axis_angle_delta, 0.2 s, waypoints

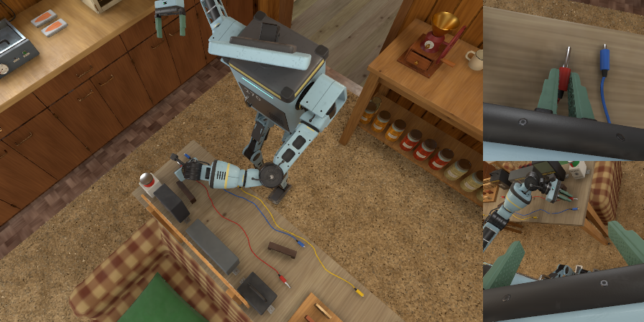R 230 -369 447, 58 48 -66, 35 -88 -33, 110. L 521 -113 22, -6 -61 -79, -99 10 0, 13. Base. Camera 765 553 1308, -31 -34 -89, -67 74 -5

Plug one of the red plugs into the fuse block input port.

right position: -0.1 0.1 0.1
left position: 0.0 0.4 2.7; rotation: -0.49 0.39 -0.78 0.2; gripper: 0.0
base: 0.0 0.0 0.0
